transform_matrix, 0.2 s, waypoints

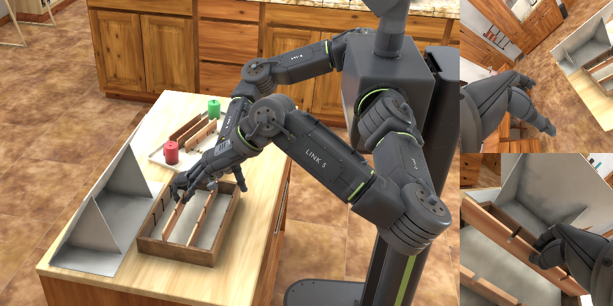R 568 47 843, 17 6 -98, 97 -15 16, 2, tips 12 33 103, 18 48 106, 4 48 104, -8 34 55, -18 33 50. L 422 401 1192, 0 0 -100, -100 0 0, 81, tips 13 10 103, 18 -89 104, 3 -90 105, -11 -90 102, -24 -88 86. Base. Camera 341 1166 1809, 6 -82 -57, -100 -9 1
right matrix: 0.139 0.975 0.175 0.568 0.987 -0.151 0.056 0.047 0.081 0.165 -0.983 0.843; gripper: 0.002; thumb: 0.012 0.033 0.103; index: 0.018 0.048 0.106; middle: 0.004 0.048 0.104; ring: -0.008 0.034 0.055; little: -0.018 0.033 0.050
left matrix: -0.001 -1.000 -0.002 0.422 -1.000 0.001 0.005 0.401 -0.005 0.002 -1.000 1.192; gripper: 0.081; thumb: 0.013 0.010 0.103; index: 0.018 -0.089 0.104; middle: 0.003 -0.090 0.105; ring: -0.011 -0.090 0.102; little: -0.024 -0.088 0.086
base: 0.000 0.000 0.000

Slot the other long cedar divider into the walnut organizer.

right matrix: 0.149 0.975 0.166 0.568 0.986 -0.159 0.048 0.047 0.073 0.157 -0.985 0.812; gripper: 0.001; thumb: 0.012 0.039 0.101; index: 0.018 0.045 0.105; middle: 0.004 0.045 0.103; little: -0.018 0.033 0.048
left matrix: 0.000 -1.000 -0.001 0.422 -1.000 0.000 0.001 0.401 -0.001 0.001 -1.000 1.192
base: 0.000 0.000 -0.001
